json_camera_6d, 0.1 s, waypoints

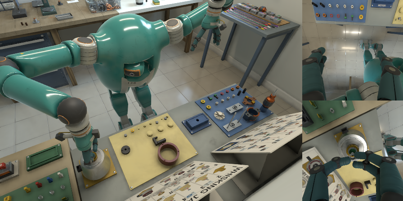R -212 189 632, -2 69 72, -14 -72 68, 5, tips 0 -13 129, 12 11 130, -12 7 129. L 268 -277 872, -1 69 73, -89 32 -32, 126, tips 0 75 145, 12 -74 147, -12 -74 147. Base. Camera 709, 1 -69 -72
{"right": {"position": [-0.212, 0.189, 0.632], "rotation": [-0.990, 0.087, -0.110, -0.139, -0.718, 0.682], "gripper": 0.005, "thumb": [0.000, -0.013, 0.129], "index": [0.012, 0.011, 0.130], "middle": [-0.012, 0.007, 0.129]}, "left": {"position": [0.268, -0.277, 0.872], "rotation": [0.456, 0.650, -0.608, -0.890, 0.323, -0.323], "gripper": 0.126, "thumb": [0.000, 0.075, 0.145], "index": [0.012, -0.074, 0.147], "middle": [-0.012, -0.074, 0.147]}, "base": [0.000, 0.000, 0.000]}

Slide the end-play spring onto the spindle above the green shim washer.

{"right": {"position": [-0.212, 0.191, 0.635], "rotation": [-0.990, 0.086, -0.111, -0.139, -0.715, 0.685], "gripper": 0.001, "thumb": [0.000, -0.011, 0.128], "index": [0.012, 0.009, 0.129], "middle": [-0.012, 0.006, 0.129]}, "left": {"position": [0.267, -0.277, 0.871], "rotation": [0.456, 0.647, -0.611, -0.890, 0.323, -0.323], "gripper": 0.126, "thumb": [0.000, 0.075, 0.145], "index": [0.012, -0.074, 0.147], "middle": [-0.012, -0.074, 0.147]}, "base": [0.000, 0.000, 0.000]}
